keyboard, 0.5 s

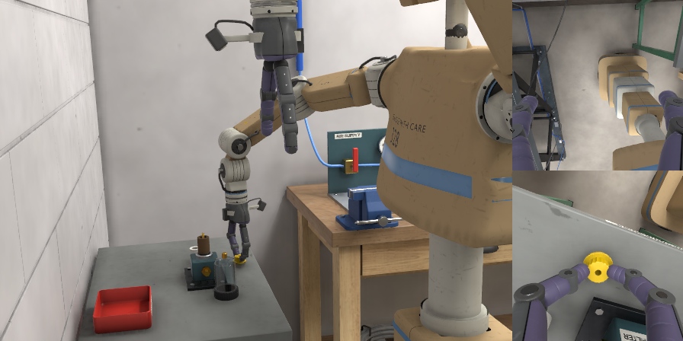R -66 570 1588, 1 100 0, 46 -1 -89, 17, tips 0 -16 145, 0 17 146. L 24 123 802, 0 100 0, -18 0 98, 126, tips 0 75 146, 0 -74 147. Base. Camera 1457, -1 21 98, 100 4 0

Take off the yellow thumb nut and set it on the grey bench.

R> f7 e2 x15 thumb 0 -3 2 index 0 4 5
